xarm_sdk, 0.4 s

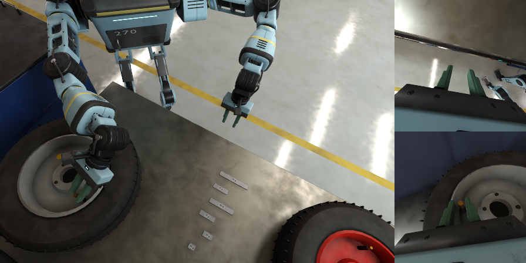R 779 -279 305, 41 -67 -61, -86 -52 -1, 25. L 599 290 196, 18 -18 -97, -71 -71 -1, 36. Camera 1002 -27 974, -44 19 -88, 28 96 7
right.set_servo_cartesian([779.5, -278.8, 304.8, -179.3, -52.3, -59.4])
right.set_gripper_position(189)
left.set_servo_cartesian([599.2, 289.6, 195.9, -179.7, -14.7, -45.0])
left.set_gripper_position(279)

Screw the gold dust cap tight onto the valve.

right.set_servo_cartesian([778.4, -280.0, 305.6, -179.3, -52.0, -41.5])
left.set_servo_cartesian([599.0, 289.7, 196.0, -179.6, -14.7, -45.0])
